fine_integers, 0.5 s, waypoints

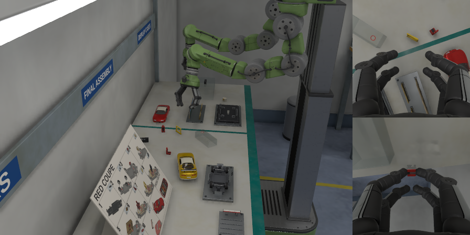R 551 -423 113, -2 -21 -98, 99 -12 1, 14, tips 18 -14 146, 18 16 146, -18 10 145, -18 -10 145. L 514 159 122, 13 35 -93, 93 -36 -1, 50, tips 18 33 147, 18 -33 147, -18 -33 147, -18 33 147. Base. Camera 336 1830 875, 12 -89 -44, -99 -14 0
55058,-42312,11259,22352,19843,-2262,1362,1844,-1375,14646,1842,1587,14628,-1842,1044,14496,-1842,-1015,14494,51440,15898,12176,-23797,-16336,-4534,4998,1842,3311,14662,1842,-3287,14654,-1842,-3264,14674,-1842,3253,14687,0,0,0

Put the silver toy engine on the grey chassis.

55619,-41279,11951,22403,19868,-2261,0,1844,-1147,14541,1842,1244,14514,-1842,1333,14513,-1842,-1309,14533,51450,15854,12172,-23789,-16339,-4551,5010,1842,3265,14660,1842,-3305,14650,-1842,-3279,14669,-1842,3252,14681,-6,33,0
